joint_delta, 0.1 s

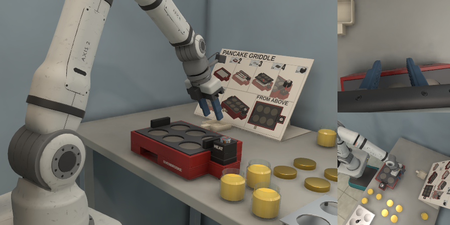R joints 1 17 111 -15 28 27, 620 -37 115, 41 -13 -90, -28 -96 1, 46. Torso joints 353. Base. Camera -349 -590 414, 78 57 -26, 60 -80 2

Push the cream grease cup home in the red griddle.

R456560429460517582500
